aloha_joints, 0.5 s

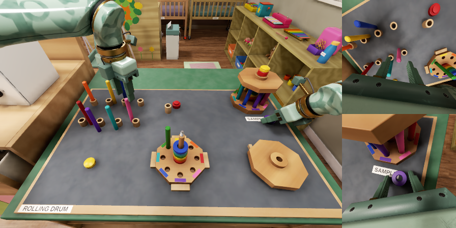R joints 107 73 -108 104 -112 53 -4, 569 -372 25, 46 20 -87, 40 -92 0, 50. L joints 121 28 -105 86 -106 103 -13, 566 145 143, 0 0 -100, -59 -81 0, 44. Torso joints 225. Base. Head 0 46. Camera 197 0 439, 69 0 -73, 0 -100 0
[2.120, 0.493, -1.831, 1.502, -1.844, 1.798, -0.233, 0.40, 1.863, 1.271, -1.892, 1.811, -1.953, 0.931, -0.070, 0.45, 0.225, 0.000, 0.000, 0.000, 0.000, 0.811]

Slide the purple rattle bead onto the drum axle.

[2.120, 0.494, -1.831, 1.503, -1.844, 1.798, -0.232, 0.40, 1.893, 1.280, -1.877, 1.827, -1.951, 0.980, -0.086, 0.00, 0.226, 0.000, 0.000, 0.000, 0.000, 0.811]
